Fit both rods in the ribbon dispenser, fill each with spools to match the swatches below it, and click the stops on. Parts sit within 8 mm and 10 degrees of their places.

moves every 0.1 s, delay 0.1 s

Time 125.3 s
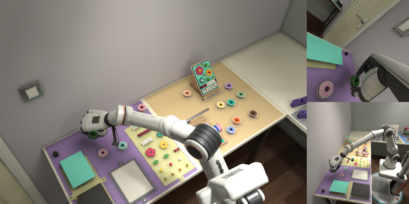C550 R426809464484595526402482507023t521536676i522598678m509562590r486559580l469559573e540713389

R556488512490505505500m500501499r499502499
R557489512489504504500
R557489512489504504500
R557489512490505504500
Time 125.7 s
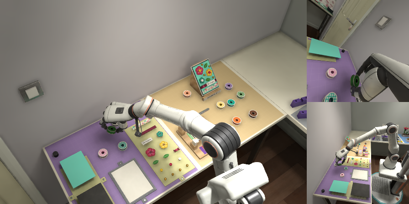C550 R450804468477596514405475516024t521536676i522598678m509564589r486561580l469560573e553707387

R555489512490505505500
R556490512489505505500
R556490511489504504500
R557490511490504504500
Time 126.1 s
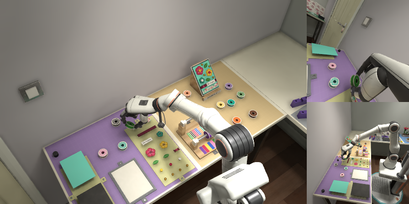C550 R473800472469595503409469527024t521536676i522598678m509564589r485561580l469560573e563704384

R556491512490504504500
R556491512489504505500
R556492511489504505500
R556492511490505504500
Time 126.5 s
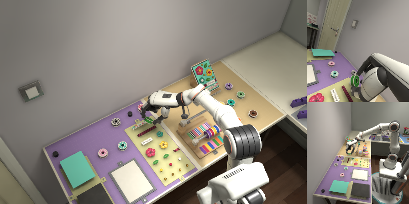C550 R496795476460591492414466538024t521536676i522598678m509564589r485561580l469560573e569704384

R556492512490504504500
R557493512489504505500
R557495511489504505500
R556496511490504505500
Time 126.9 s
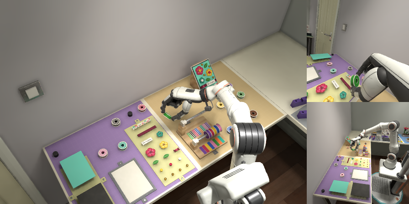C550 R520792481452586482420465549024t521536676i522598678m509564589r485561580l469560573e574705388

R556498510490504505500
R557500510489504505500
R556503510489504505500
R557506510490504505500
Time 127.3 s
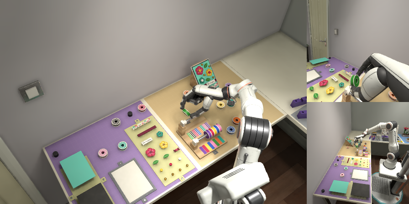C550 R543791485443578474427466559024t521536676i522598678m509564589r485561580l469560573e582708396

R557509509490504505500
R556512508490504505500
R554517506490504505500
R553522504490504506500
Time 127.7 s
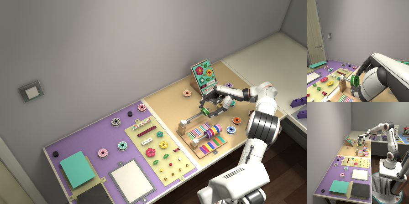C550 R567794488435569468434469568024t521536676i522598678m509564589r485561580l469560573e593715406

R549527501490504506500
R543531497490504505500
R533533492490504505500
R523533488490504505500
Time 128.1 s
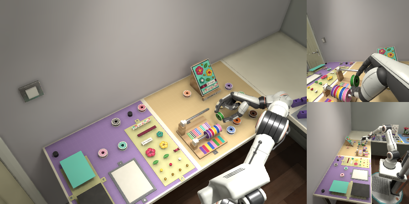C550 R586806488427558463441474577024t521536676i522598678m509564589r485561580l469560573e606726414

R513526487492504504500
R505517488495503503500
R500508493498501501500
hold
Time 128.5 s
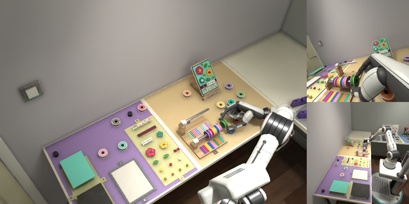C550 R591815483421549462447479582024t521536676i522598678m509564589r485561580l469560573e613732417

hold
hold
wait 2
R499499499
R498500498
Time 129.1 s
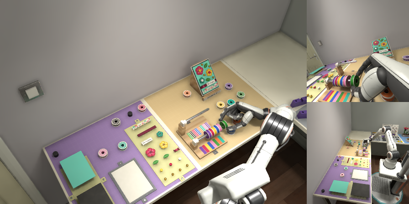C550 R591815483422549462447479582024t521536676i522598678m509564589r485561580l469560573e613733417

hold
hold
hold
R497499497499500500500
R494499495499499501500
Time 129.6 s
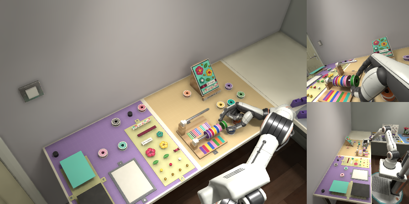C550 R590816483422549462447479582024t521536676i522598678m509564589r485561580l469560573e613732417

R491499494
R489499493500500500500t501507499i501493499
R487499491t500502500i500498500
R487499490t500499500i500501500
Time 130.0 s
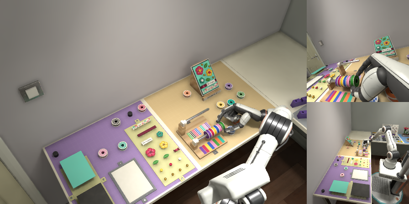C550 R586816480422548461446479582024t521535676i522598678m509564589r485561580l469560573e612731416

R490499492t500499500i500501500
R493499495t500498500i500502500
Rt500498500i500502500
Rt500497500i500503500
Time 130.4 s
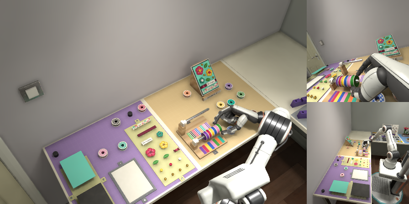C550 R583815478422548461446479582027t521533676i522600678m509564589r485561580l469560573e610728414

Rt500497500m500499505r500498503l500499502
Ri500502500m500498510r500497509l501497507
Rm500497511r500499507l500498504
R502498501t501499500i500501500m500500509r500499504l501498507
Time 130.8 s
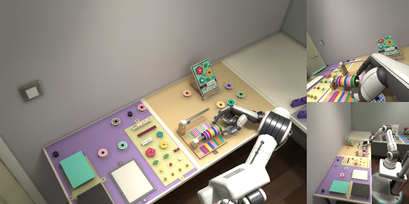C550 R583815478422548461446479582031t521530676i521603678m509562596r486558585l469557577e610728414

R507496503m500501507r500500503l501499506
R513493506t500499500m500500503
R519491510m500500503r500500503
R521490511502500497500r500500503l501500501
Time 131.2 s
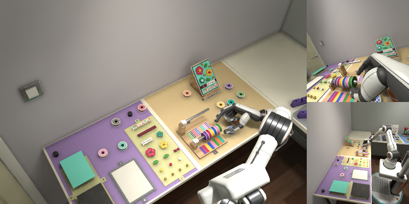C550 R587813480422548461446479582032t521530676i522604678m509561604r486558590l469556583e611729415

R519491510506500492500r500500503
R516490509509500488500
R514492508510500485500r500499502
R513494508510500484500
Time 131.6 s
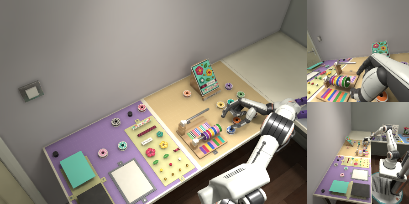C550 R596811485429561466444479580032t521529676i522604678m509562605r486558593l470556584e612728413

R511495507510500484500
R509496506511500484500
R508497505511500485500
R507498505511500485500
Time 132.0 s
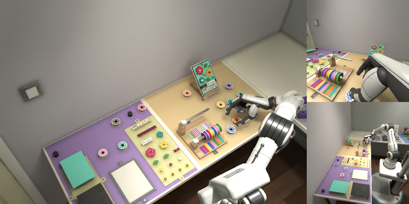C550 R601810489446581477439481577032t521529676i522604678m509562605r486557594l470556584e607722408

R506499505511500484500
R505500504510500484500
R505501503510500484500
R504501503511500484500
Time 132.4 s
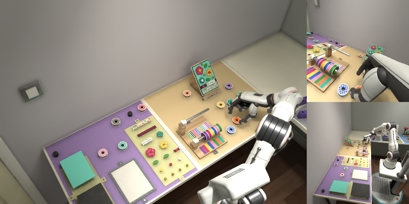C550 R606811492466594490435485574032t521529676i522604678m509562605r486557594l470556584e601715402

R502502502511500484500
R501503501511500485500
R501503501511500485500
R501503502511500484500
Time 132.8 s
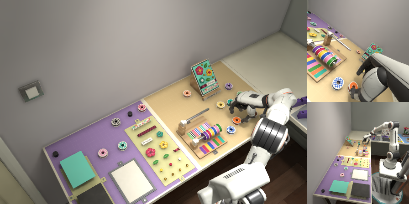C550 R608813494488599505432488572032t521529676i522604678m509562605r486557594l470556584e594709394

R500503501511500484500
R499504500510500484500
R499504500510500485500
R498503500511500485500
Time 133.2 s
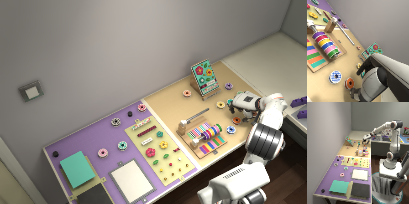C550 R610815496512597520430494571032t521529676i522604678m509562605r486557594l470556584e587705385

R498503499511500484500
R498503499509500486500
R498503499507500490500
R498501499504499494500
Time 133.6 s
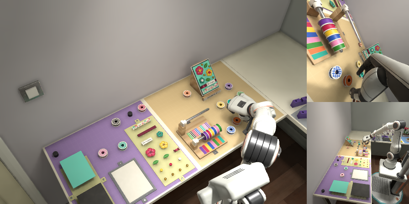C550 R610817496532589533429499571032t521529676i522604678m509562605r486557594l470556584e581703377

R499500498502499497500
hold
R500500500
hold
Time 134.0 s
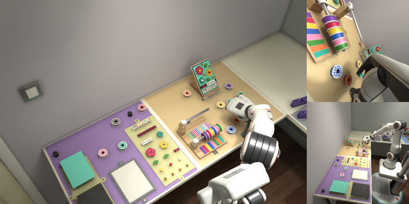C550 R610817496535586536429500570032t521529676i522604678m509562605r486557594l470556584e580702375

R499504499
R498510498
R497516498
R498518499
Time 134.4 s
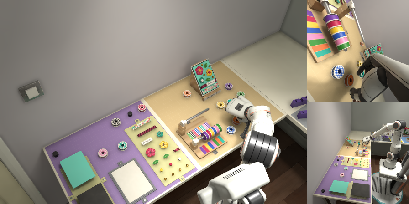C550 R610820496535587536429500570032t521529676i522604678m509562605r486557594l470556584e580702376

R499516499t500504500i500495500
R500511499
R500506499t500504500i500495500
Rt500503500i500495500
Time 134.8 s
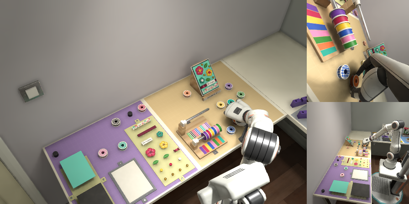C550 R609826496535587536429500570027t521533676i522600678m509562605r486557594l470556584e582703380

Rt500503500i500495500
Rt501500500i500499500
Rt500504499i500496499m500500498r500501498l500500499
R500496500t501508498i501492498m500499495r500500496l500500496
R500490500t501510498i501491498r500500496l501500496
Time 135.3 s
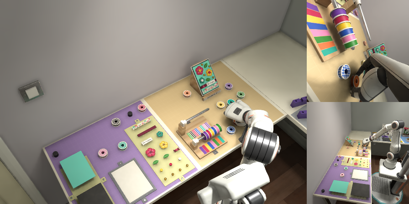C550 R609826496535587536429500570025t521533676i522598678m509562605r486557593l470556584e582703380

R499485500497501503500i501490498m500500495r500500496l501501496
R499485500494501508500m500500495r500500496l501501496
R499486501491502512500r500501496
R499488500489502513500m500500496r500501496l500501497
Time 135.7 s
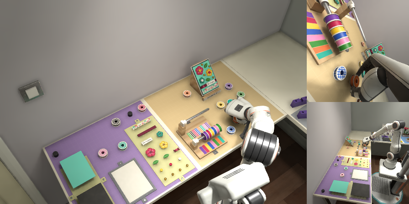C550 R609821496531590532429499571023t522534676i522597678m509561598r486557588l470557579e582703379

R498489499488502514500i501491498m500500496r500501496l500501497
R497490498487502514500
R496491497487502515500t500510498m500501496r500501496l500501497
R496492497488502515500
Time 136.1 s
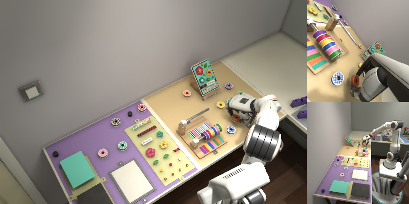C550 R607817494512598515432497573023t522534676i522597678m509561593r486558583l470558575e585705384

R495493497488502514500
R494494496488502514500m500502498r499502499l500501499
R494494496488502514500
R494495496488502515500
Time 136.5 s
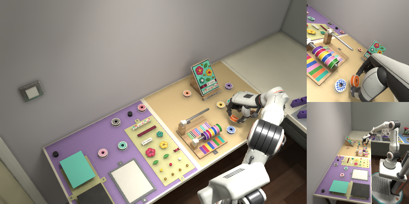C550 R603814492491600497435496576024t521534676i522597678m509563590r486559580l469559573e590708391

R493497496488502515500r500502499
R493499495488502514500
R492499495488502514500
R492500495488502515500
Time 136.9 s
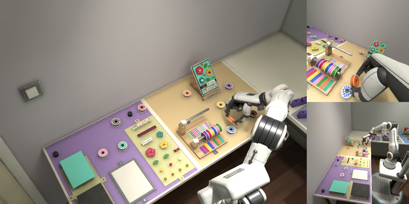C550 R599812490470593481438496578024t521534676i522597678m509564589r486561579l469560572e596712399

R493502495488502515500
R493504494488503514500
R493505494488502514500
R493506494489502514500
